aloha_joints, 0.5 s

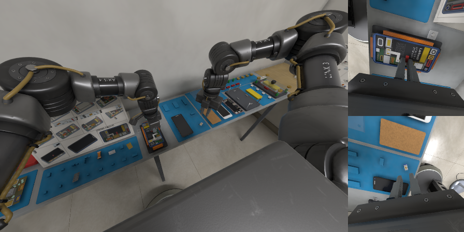R joints 115 51 -120 126 -73 7 42, 427 -341 105, 0 0 -100, -87 -49 0, 19. L joints 99 -13 -111 81 -69 12 96, 479 -71 45, 0 0 -100, 100 3 0, 7. Torso joints 635. Base. Camera 121 -31 564, 59 -26 -77, -40 -92 0
[1.733, -0.222, -1.939, 1.414, -1.198, 0.215, 1.679, 0.07, 2.009, 0.886, -2.093, 2.194, -1.274, 0.122, 0.741, 0.17, 0.635, 0.000, 0.000, 0.000]

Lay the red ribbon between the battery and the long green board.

[1.725, -0.224, -1.943, 1.410, -1.194, 0.209, 1.677, 0.04, 2.008, 0.886, -2.093, 2.194, -1.274, 0.121, 0.740, 0.17, 0.635, 0.000, 0.000, 0.000]
